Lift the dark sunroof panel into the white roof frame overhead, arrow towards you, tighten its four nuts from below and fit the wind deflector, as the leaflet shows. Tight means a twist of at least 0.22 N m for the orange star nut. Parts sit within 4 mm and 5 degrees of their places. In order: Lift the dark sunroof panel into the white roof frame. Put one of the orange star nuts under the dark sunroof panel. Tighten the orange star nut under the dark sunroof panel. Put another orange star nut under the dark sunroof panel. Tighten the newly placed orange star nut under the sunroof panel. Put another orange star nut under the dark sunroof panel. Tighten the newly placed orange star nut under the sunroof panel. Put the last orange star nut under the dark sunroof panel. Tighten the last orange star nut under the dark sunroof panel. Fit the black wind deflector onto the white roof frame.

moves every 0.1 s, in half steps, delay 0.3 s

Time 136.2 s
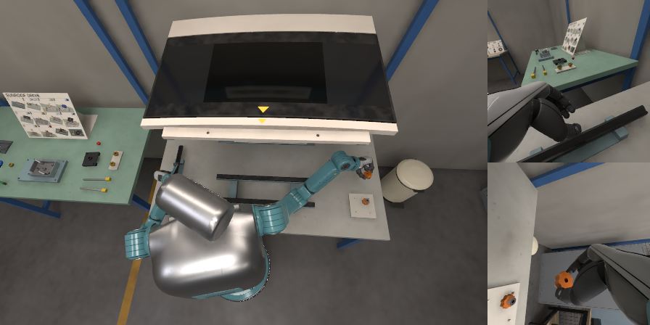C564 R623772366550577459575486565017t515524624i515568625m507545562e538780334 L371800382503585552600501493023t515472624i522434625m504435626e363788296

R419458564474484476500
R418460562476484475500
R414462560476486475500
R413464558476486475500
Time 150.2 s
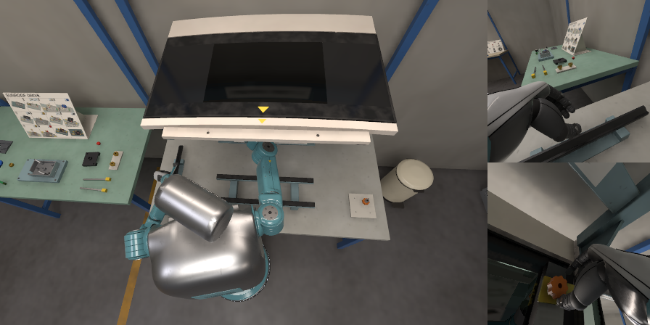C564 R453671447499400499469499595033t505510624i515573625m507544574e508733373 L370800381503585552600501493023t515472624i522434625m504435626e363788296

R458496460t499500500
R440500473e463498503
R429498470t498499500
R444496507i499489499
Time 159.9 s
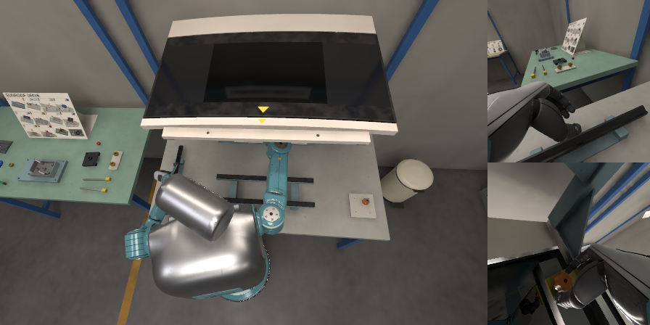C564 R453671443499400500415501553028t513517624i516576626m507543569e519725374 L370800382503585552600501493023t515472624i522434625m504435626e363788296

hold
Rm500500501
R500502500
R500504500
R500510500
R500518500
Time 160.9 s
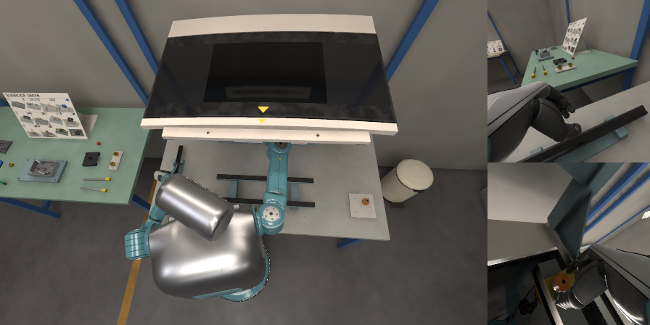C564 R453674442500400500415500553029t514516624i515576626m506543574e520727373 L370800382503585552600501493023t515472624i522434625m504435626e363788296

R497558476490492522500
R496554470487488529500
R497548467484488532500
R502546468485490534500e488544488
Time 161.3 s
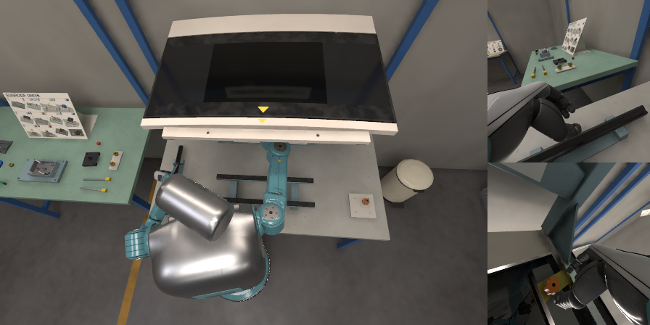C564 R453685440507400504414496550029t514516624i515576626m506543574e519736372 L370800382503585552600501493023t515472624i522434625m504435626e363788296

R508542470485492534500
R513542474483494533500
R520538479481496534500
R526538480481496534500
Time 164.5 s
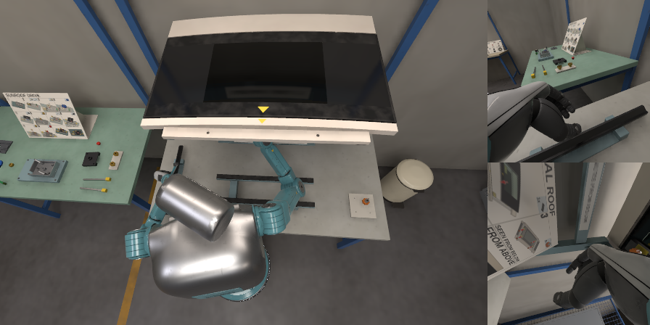C564 R553742413580559510529447580029t514516624i515577626m506543574e539772344 L370800382503585552600501493023t515472624i522434625m504435626e363788296

R607492465515520529500
R607496460516518528500
R606502459517518529500
R605506457519516528500
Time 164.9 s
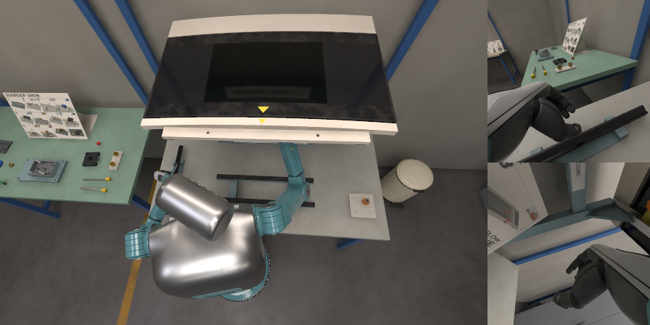C564 R576741406566575506551449569029t514516624i515577626m506543574e545771341 L371800382503585552600501493023t515472624i522434625m504435626e363788296

R601512455519516528500e521496485
R598518449520514530500
R595526449522514529500
R590536447523512528500
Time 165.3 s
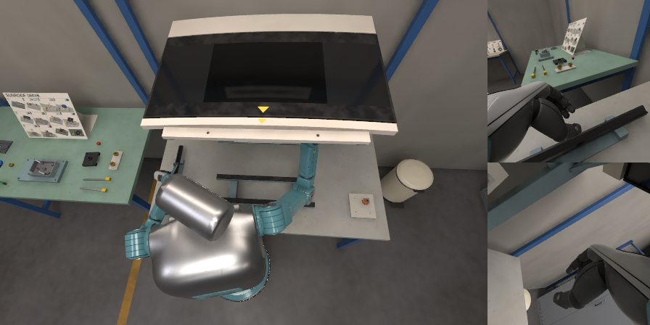C564 R597742397550586509569454555029t514516624i515577626m506543574e549770338 L370800382503585552600501493023t515472624i522434625m504435626e363788296

R582546447522512526500
R577554445522510526500
R571562444523510528500
R566570443525510527500
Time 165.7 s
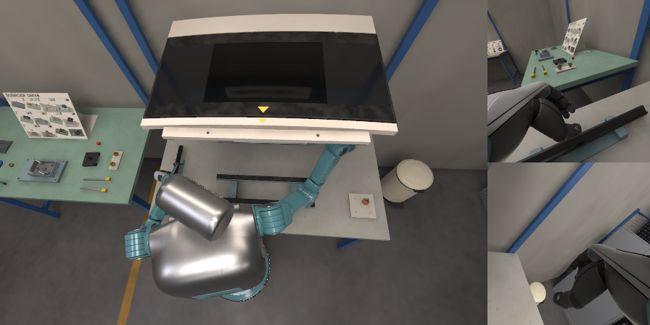C564 R616748387532593520583463541029t514516624i515577626m506543574e551771336 L370800382503585552600501493023t515472624i522434625m504435626e363788296

R559578442526510524500
R550586443525510523500
R541590443525512523500
R533592441524512521500
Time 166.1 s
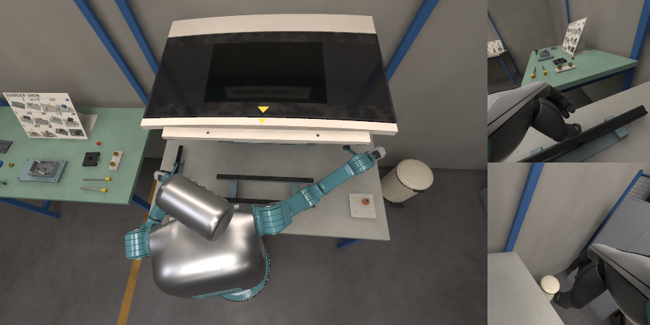C564 R630762375515592536592474530029t514516624i515577626m506543574e551773332 L371800382503585552600501493023t515472624i522434625m504435626e363788296

R526594441523512519500
R520596439522514517500
R513596439521516516500
R506596439521516516500
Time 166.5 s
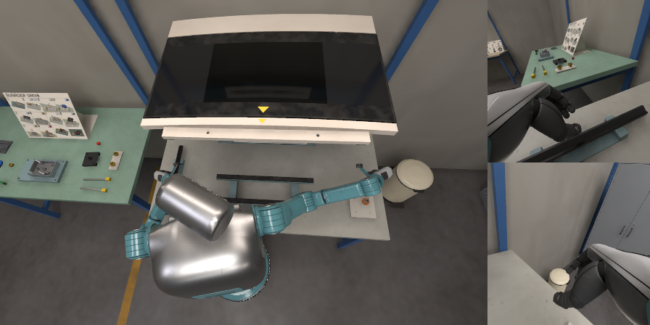C564 R638781364504586552597485518029t514516624i515577626m506543574e549777328 L370800382503585552600501493023t515472624i522434625m504435626e363788296

R500592442519516512500
R499582447516514511500
R498564457512512509500
R498542473508508505500
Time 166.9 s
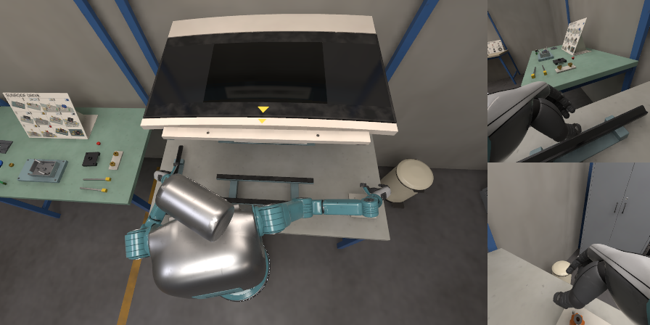C564 R640801351500576565600494506029t514516624i515577626m506543574e545782323 L370800382503585552600501493023t515472624i522434625m504435626e363788296

R498524485502504503500
hold
hold
hold
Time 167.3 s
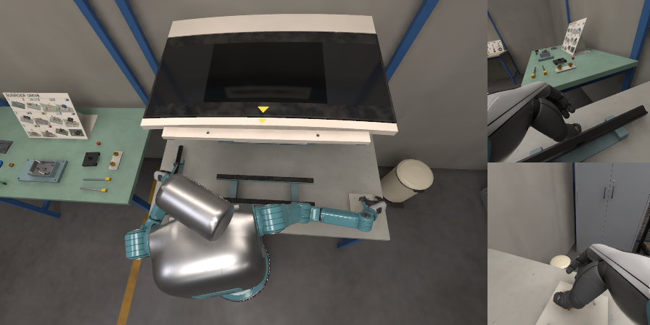C564 R640812344501571571600499499029t514516624i515577626m506543574e544783320 L370800382503585552600501493023t515472624i522434625m504435626e363788296

R501504502
R501512502
R500524500
R499532498
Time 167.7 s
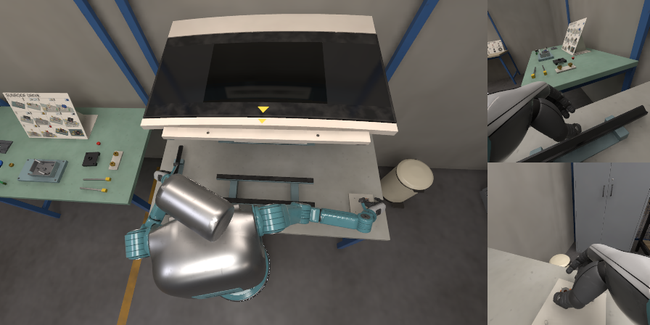C564 R639813343501571570600500498029t514516624i515577626m506543574e544783320 L370800382503585552600501493023t515472624i522434625m504435626e363788296

R500534500
R500532500
R500528500
R500524500
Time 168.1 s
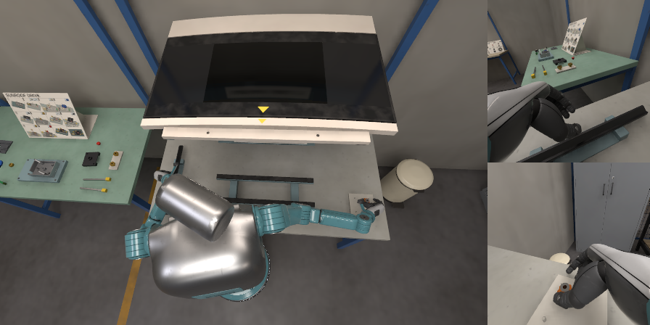C564 R640819343501571571600500498029t514516624i515577626m506543574e544784318 L370800382503585552600501493023t515472624i522434625m504435626e363788296

R500522500e502498503
R500518500
R498512501
R500508500
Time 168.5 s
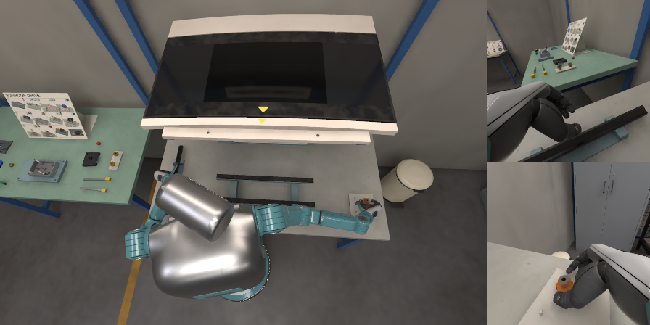C564 R640825343501571570600500498029t514516624i515577626m506543574e544784318 L370800382503585552600501493023t515472624i522434625m504435626e363788296

hold
hold
Rt500501500
Rt500505500i500494500
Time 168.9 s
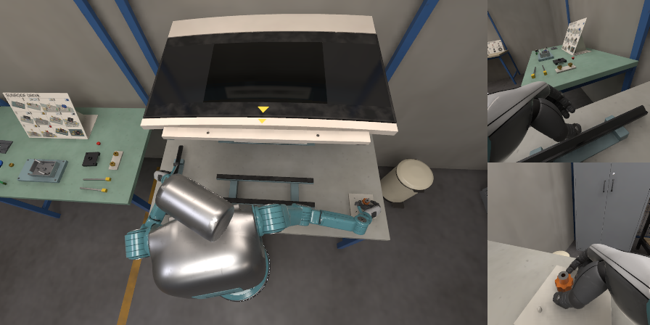C564 R640826343501571570600500498029t515516624i515576626m506543574e544784318 L370800382503585552600501493023t515472624i522434625m504435626e363788296

hold
Rt500505500i500494500
Rt500504500i500494500
Rt500504500i500494500
Rt500504500i500493500
Rt500501500i500497499
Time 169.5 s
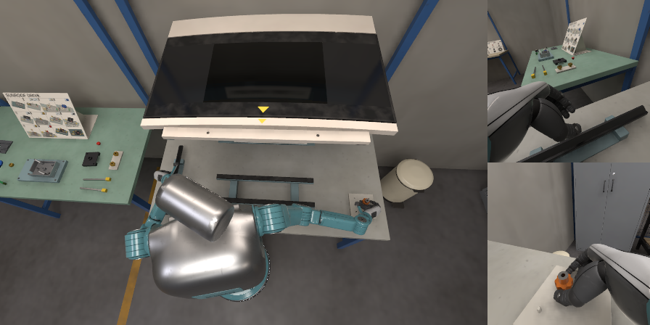C564 R640826343501571570600500498021t516521624i515571626m506543574e544784318 L370800382503585552600501493023t515472624i522434625m504435626e363788296

Rt500505499i501493498m500500499
Rt500509498i501490497m500500497
Rt499507498i500493498
Rt499504499i500496499m500500497
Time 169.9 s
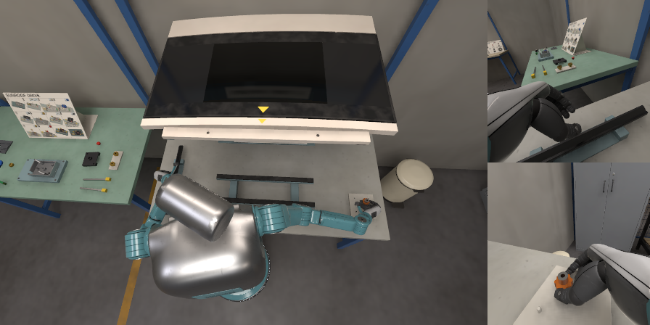C564 R640826343501571570600500498018t516522625i515568626m506543574e544784318 L370800382503585552600501493023t515472624i522434625m504435626e363788296

Rm500500497
Rt500505499m500500497
Rt500504499m500500497
hold
hold
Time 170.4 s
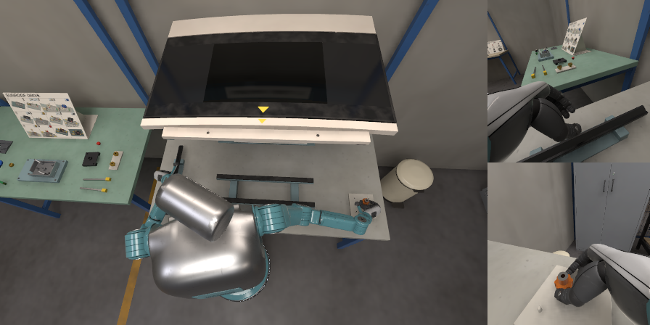C564 R639826343501571570600500498018t516523624i515567625m506544568e544784318 L370800382503585552600501493023t515472624i522434625m504435626e363788296

hold
R500500500
R500496500
R500492500
R500484500
R500476500
R500472500495500499500
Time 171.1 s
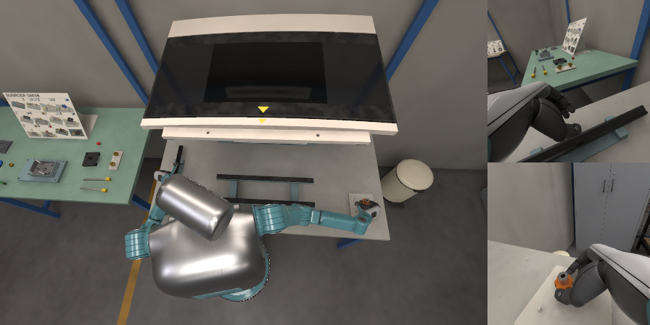C564 R639826343501571570600500498018t515522624i515567625m506544567e544784318 L371800382503585552600501493023t515472624i522434625m504435626e363788296

R500470500487498498500
R498476501477496497500
R497484502472496496500
R495492503467496496500
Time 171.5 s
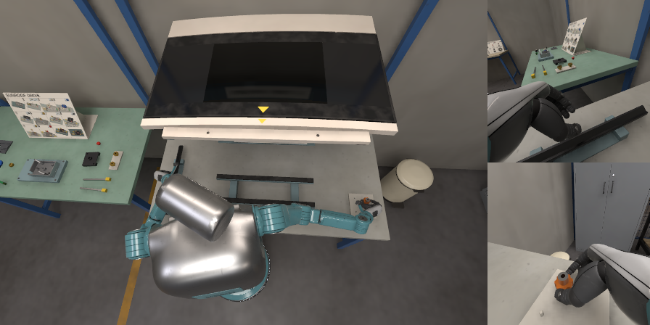C564 R639821343501573568600500498018t515522624i515567625m506544567e543784319 L371800382503585552600501493023t515472624i522434625m504435626e363788296

R496494505465496495500
R496496505463494496500
R495496503463494496500
R497496502462494495500
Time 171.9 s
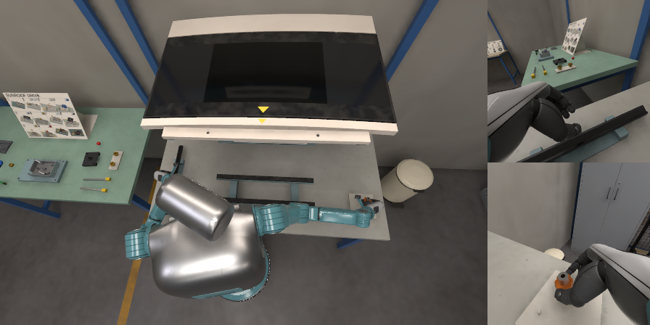C564 R639819343502586551600497502018t515522624i515567625m506544567e542784321 L370800382503585552600501493023t515472624i522434625m504435626e363788296

R495496503462496495500
R496496505463496496500
R496498505465494495500e496496514
R496498505465494495500
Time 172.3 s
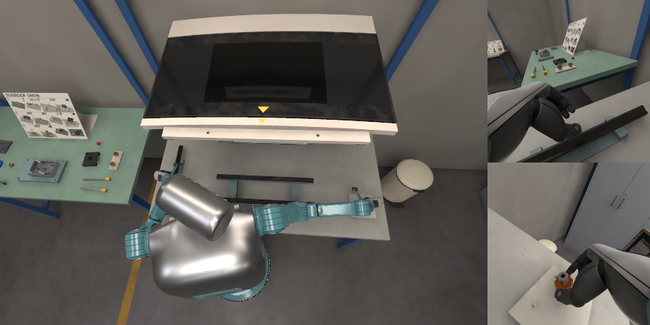C564 R638818343503596526600495507018t515522624i515567625m506544567e541784322 L370800382503585552600501493023t515472624i522434625m504435626e363788296

R495498503463496496500
R495498503462496495500
R495500503462494495500
R493500504463494496500
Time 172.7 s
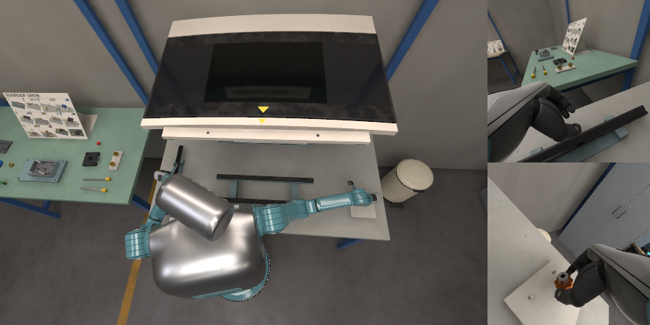C564 R637818343505600500599495512018t515522624i515567625m506544567e541783324 L371800382503585552600501493023t515472624i522434625m504435626e363788296

R496498505463496496500
R496500505463496496500
R495500503464496494500
R495500503464494494500
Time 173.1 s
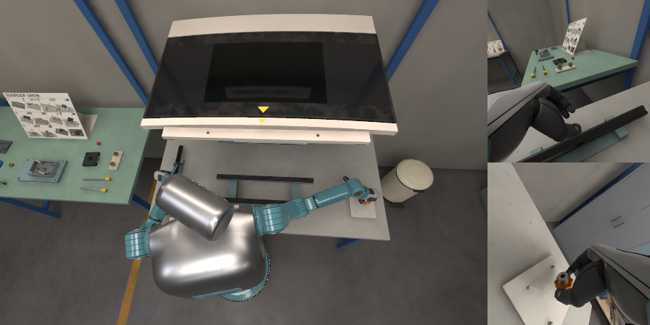C564 R636818342509596473599495516018t515522624i515567625m506544567e541783325 L370800382503585552600501493023t515472624i522434625m504435626e363788296

R495502503463494496500
R497504502466496497500
R495508503470496497500
R497516502477496497500
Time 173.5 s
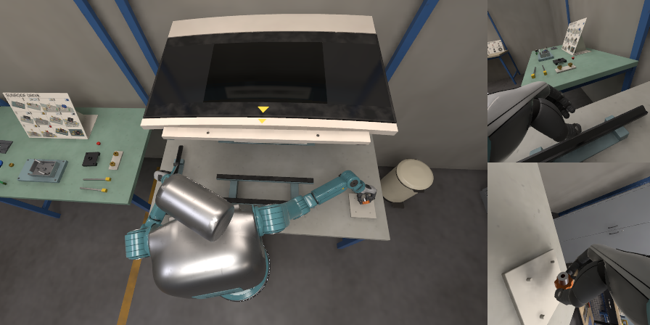C564 R635817342514585449598497521018t515522624i515567625m506544567e542782326 L370800382503585552600501493023t515472624i522434625m504435626e363788296

R498522501483498498500
R498524501
R498524501
R500520500
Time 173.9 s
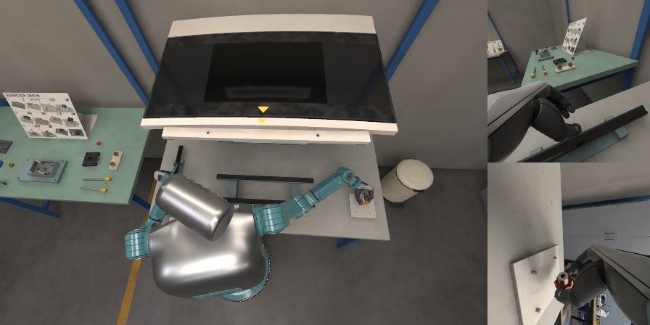C564 R634819342517573433597500524018t515522624i515567625m506544567e544781327 L370800382503585552600501493023t515472624i522434625m504435626e363788296

R500514500
R500508500
R500504500
R500502500
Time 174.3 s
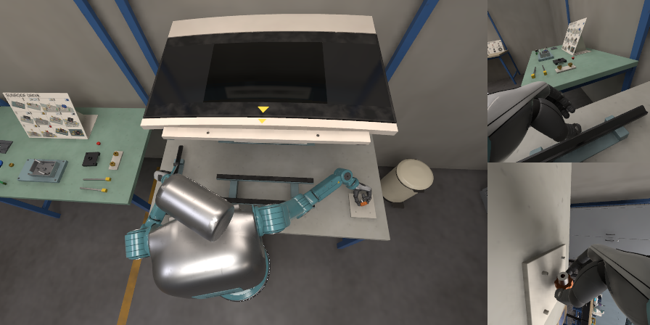C564 R634824342517571432597500524018t515522624i515567625m506544567e544781327 L370800382503585552600501493023t515472624i522434625m504435626e363788296

hold
hold
Rt500502500i500498500
Rt501500500i500500501
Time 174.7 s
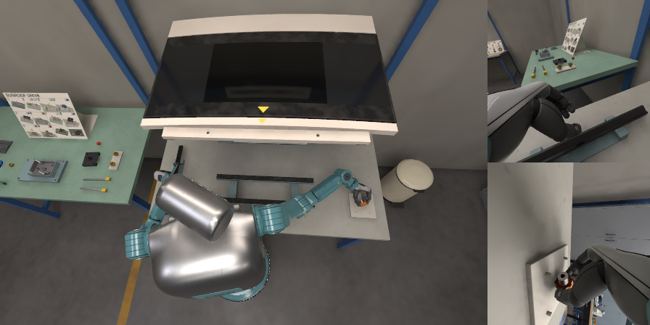C564 R634825342517571432597500524018t515522624i515567625m506544567e544781327 L370800382503585552600501493023t515472624i522434625m504435626e363788296

Rt500499500i500501500
Rt500498500i500501499
Rt500497500i500502499
Rt500497500i500503500
Rt500496500i500507500m500500502
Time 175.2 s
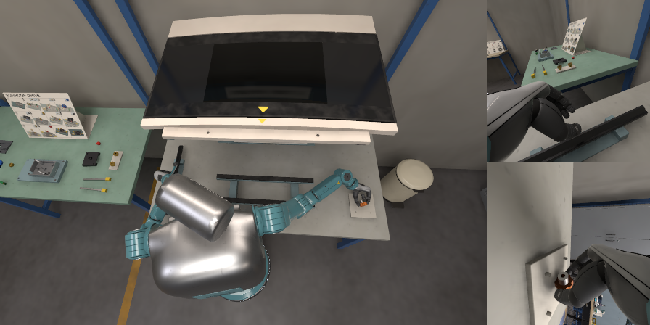C564 R634825342517571432597500524020t515521624i515569626m506544567e544781327 L370800382503585552600501493023t515472624i522434625m504435626e363788296

Rt500498500m500500505
Rm500500506
Ri500502500
R501498502m500500503
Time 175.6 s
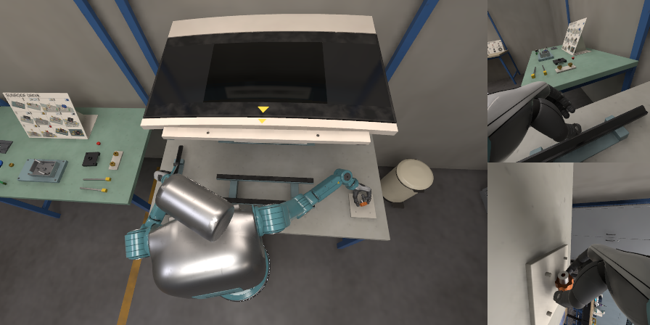C564 R634825342517571432597500524027t515517624i515575625m506543569e544781327 L370800382503585552600501493023t515472624i522434625m504435626e363788296

R499492503
R499480505
R498470508
R497468506505500501500
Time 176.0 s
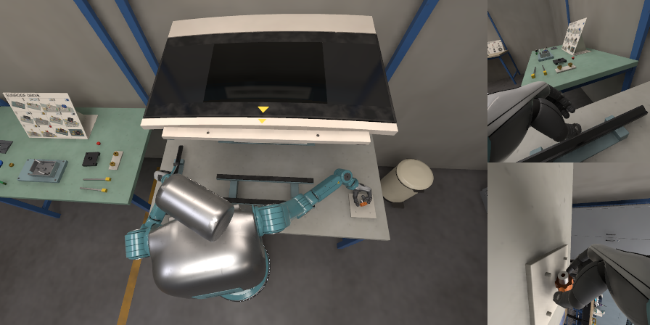C564 R634824342517571432597500524028t515517624i515576625m506543574e544781327 L371800382503585552600501493023t515472624i522434625m504435626e363788296

R499472503515500503500
R501480497525500506500
R502486492531500510500
R501490490534500510500
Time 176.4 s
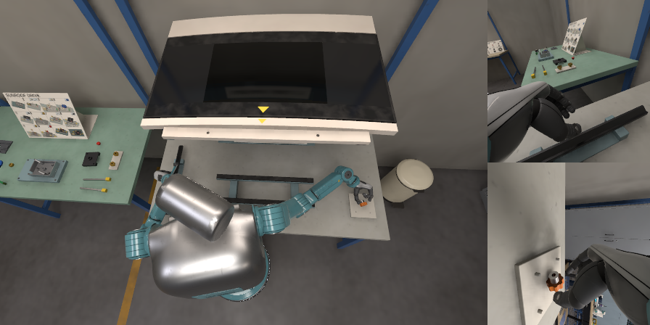C564 R634818344516575436597500524028t515517624i515577625m506543574e543781327 L370800382503585552600501493023t515472624i522434625m504435626e363788296

R500492488536500509500
R502492487537502508500
R502492487537502508500
R503492489537500511500
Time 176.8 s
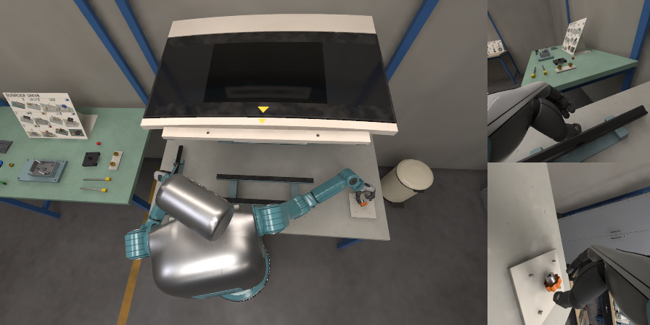C564 R634816343511589456597500524028t515517624i515577625m506543574e541783326 L370800382503585552600501493023t515472624i522434625m504435626e363788296

R503492489537500511500
R502492487536500509500
R502494487536500509500
R504498486536500509500
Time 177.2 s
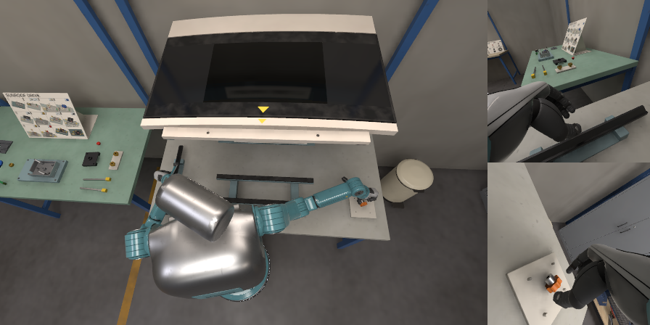C564 R634815341504598481597500524028t515517624i515577625m506543574e541783324 L370800382503585552600501493023t515472624i522434625m504435626e363788296

R504500484536500509500
R504502484536500509500
R504504484538500510500
R504506484538500510500
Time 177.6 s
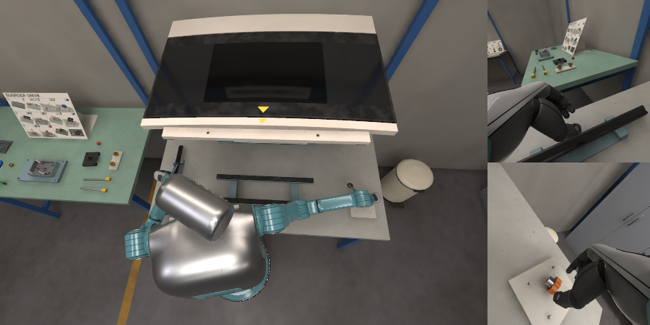C564 R634814339498600507597500524028t515517624i515577625m506543574e543783322 L370800382503585552600501493023t515472624i522434625m504435626e363788296

R504506484536502509500
R504504484536502509500
R503506485536500509500
R504506484536500509500
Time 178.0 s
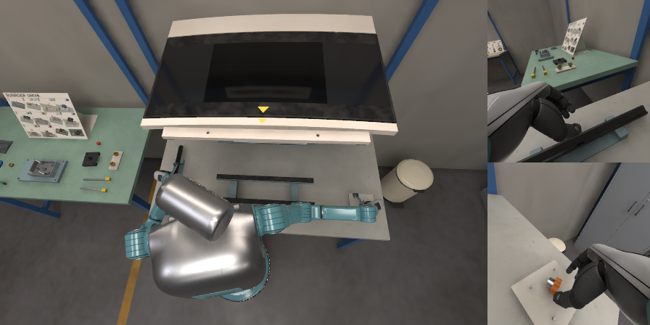C564 R635815337492594534597500524028t515517624i515577625m506543574e546783319 L371800382503585552600501493023t515472624i522434625m504435626e363788296

R504506484536500509500
R504506484537500511500
R504506486536500509500e526486480
R503506489529500506500e521488485
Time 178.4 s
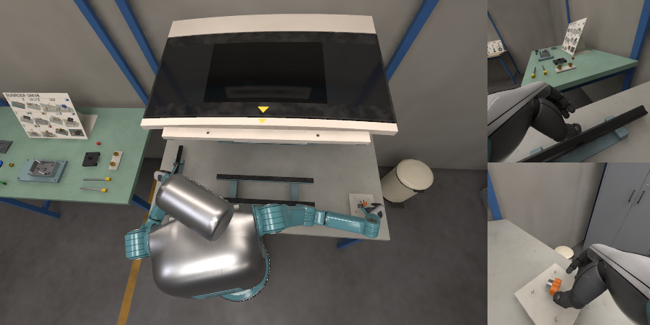C564 R635816334486581557597500524028t515517624i515577625m506543574e550781315 L370800382503585552600501493023t515472624i522434625m504435626e363788296

R502506492519500505500
R501502495511500503500
hold
hold
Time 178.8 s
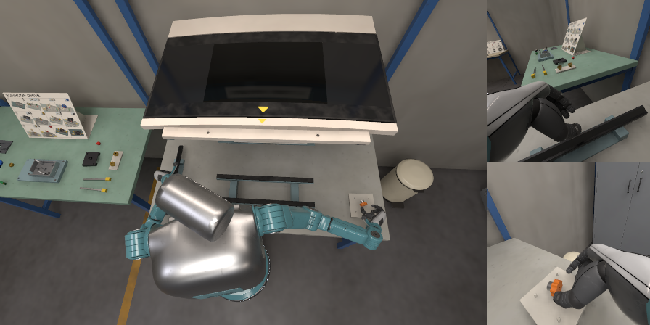C564 R636816333482566573597500524028t515517624i515577625m506543574e554779312 L370800382503585552600501493023t515472624i522434625m504435626e363788296

hold
R499506503
R500512507
R501520513
R499526519
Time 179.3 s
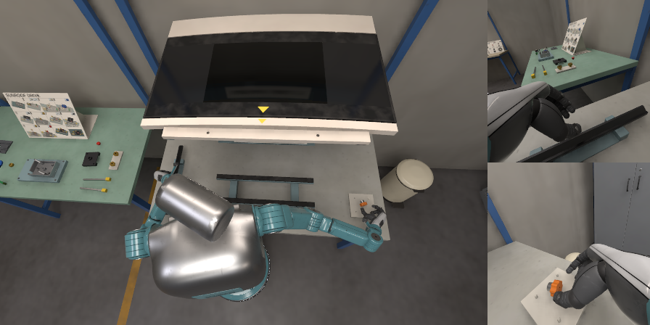C564 R636816332482565574597500524028t515517624i515577625m506543574e555779311 L370800382503585552600501493023t515472624i522434625m504435626e363788296

R499526519
R498524517
R497518515500500500500
R496514514
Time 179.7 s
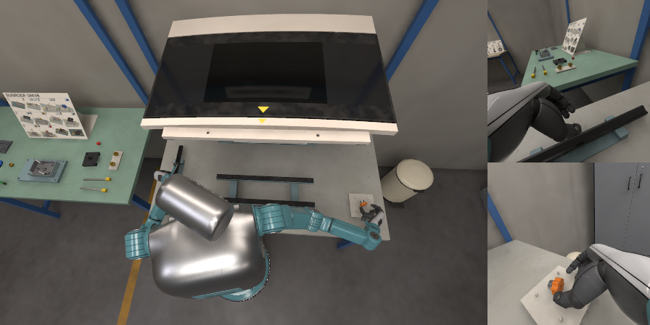C564 R636820335482564574597500524028t515517624i515577625m506543574e554779311 L370800382503585552600501493023t515472624i522434625m504435626e363788296

R498512508
R499508505
hold
hold
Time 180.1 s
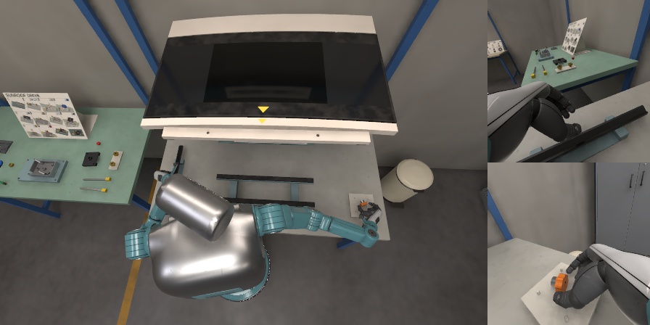C564 R636824338482564574597500524028t515517624i515577625m506543574e554779312 L370800382503585552600501493023t515472624i522434625m504435626e363788296

Rt500503500i500498500
Rt500505500i500495500
hold
Rt500504500i500496500
Rt500503500i500496500
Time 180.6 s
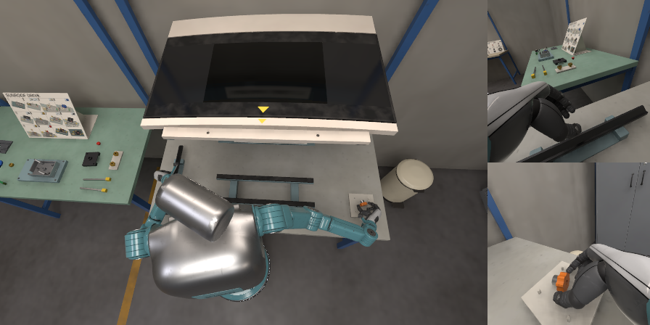C564 R635825339482564574597500524026t515519624i515576625m506543574e554779312 L370800382503585552600501493023t515472624i522434625m504435626e363788296

Rt500503500i500496500
Rt500503500i500496500
Rt500499500i500498500
Rt500503499i500497499m500500499
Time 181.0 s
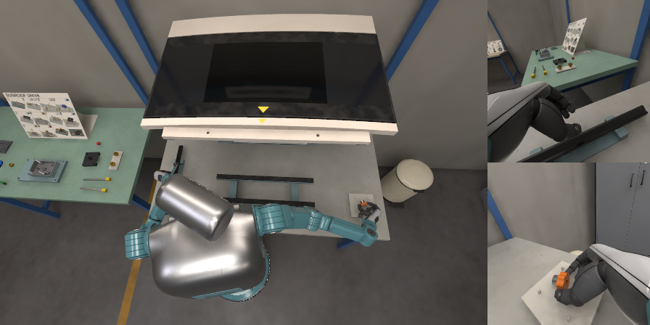C564 R635825339482564574597500524019t516523624i515570625m506543574e554779312 L370800382503585552600501493023t515472624i522434625m504435626e363788296

Rt500507498i501493498m500500497
Rt501509498i501492498
Rm500500497
Rm500500497
Rm500500497
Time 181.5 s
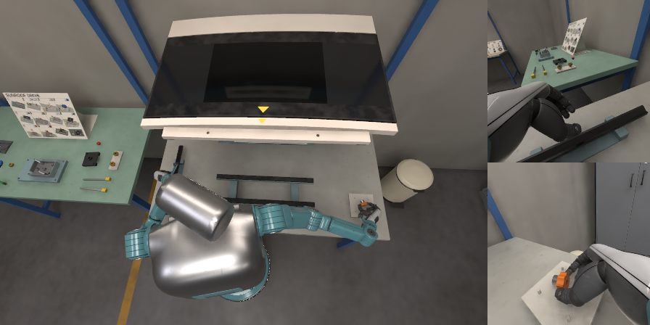C564 R635825339482564574597500524016t515524624i516568625m506543572e554779312 L370800382503585552600501493023t515472624i522434625m504435626e363788296

Rt500508499m500500497
hold
Rm500500497
hold
R500498500m500500497
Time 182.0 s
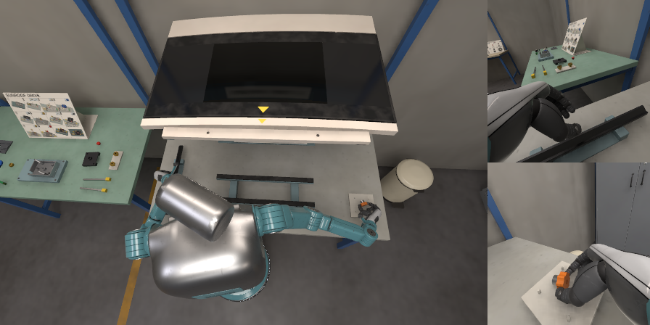C564 R635825339482564574597500524016t515525624i516568625m506543568e554779312 L370800382503585552600501493023t515472624i522434625m504435626e363788296

R500496500
R500490500
R498482501498500501500t501508498m500501499
R499478503495500499500
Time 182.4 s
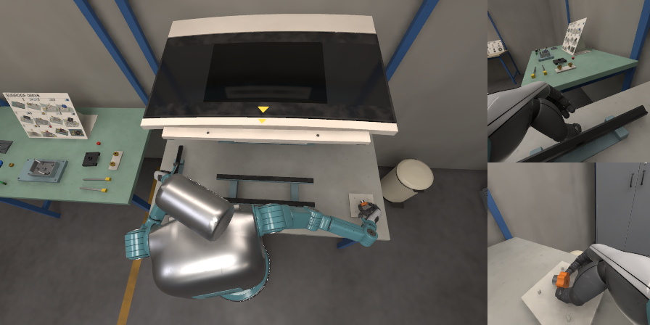C564 R635825339482564574597500524016t515525624i516568625m506543565e554779312 L371800382503585552600501493023t515472624i522434625m504435626e363788296

R499478503486500496500
R499482503478500494500
R498486504473498493500
R499492505467498491500
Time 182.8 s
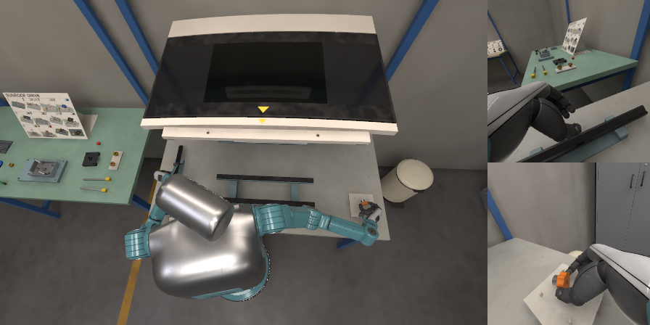C564 R635821339482567572597500524016t515525624i516568625m506544563e552780314 L370800382503585552600501493023t515472624i522434625m504435626e363788296

R499494505464500491500e481506523
R499496505466500490500
R499496505466500490500
R497498506464500491500
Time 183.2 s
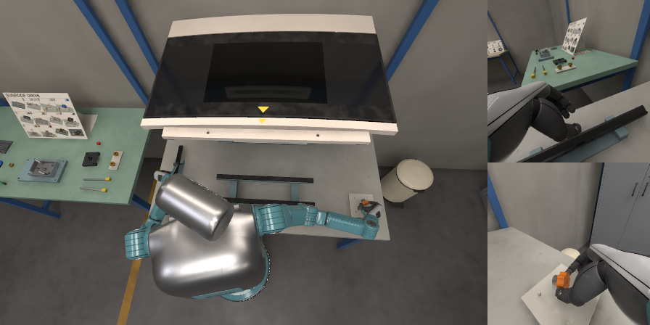C564 R635819339486582556597500524016t515525624i516568625m506544563e549781319 L371800382503585552600501493023t515472624i522434625m504435626e363788296

R497498506463500489500
R499498505463500489500
R500496507464500491500
R498498508464500491500
